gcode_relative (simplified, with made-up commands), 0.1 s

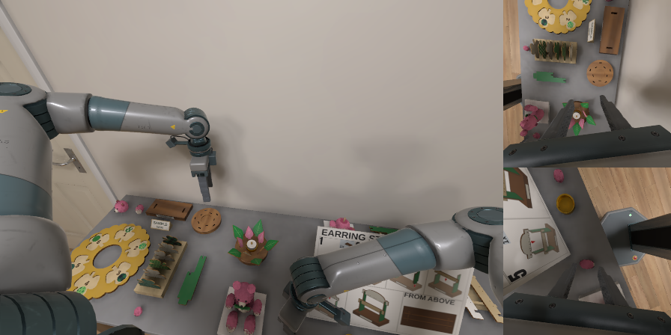R 353 -3 57, 0 0 -100, -94 33 0, 52. L 537 380 266, 0 0 -100, 89 46 0, 63. Base. Camera 136 37 746, 74 32 -60, 39 -92 0

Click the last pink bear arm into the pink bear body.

T1 G91 G1 X-0.6 Y-0.8 Z-8.9 A-0.1 B0.1 C0.5 S52.4
